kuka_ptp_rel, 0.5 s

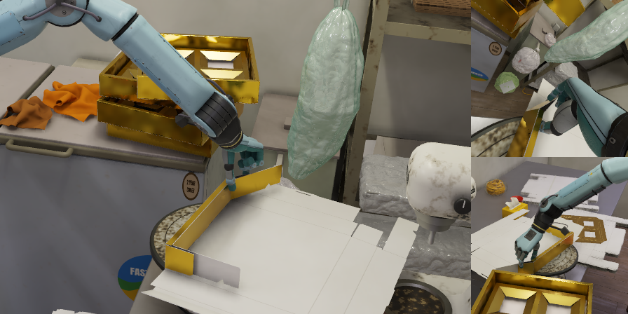R joints -15 54 -11 79 -114 -40 68, 914 146 198, 14 -5 -99, 34 94 0, 33, tips 14 11 124, 15 74 125, 6 44 75, -10 40 66, -21 39 60. Torso joints 765. Camera 1084 -1403 1136, -10 86 -49, 98 16 7

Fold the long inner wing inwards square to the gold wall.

PTP_REL {A1 -3.80, A2 -1.21, A3 -4.14, A4 3.59, A5 5.51, A6 8.79, A7 15.03}
GRIP(11.2)
SET_thumb({thumb_x -0.3, thumb_y 11.7, thumb_z 0.2})
SET_index({index_x 0.3, index_y -5.9, index_z 0.3})
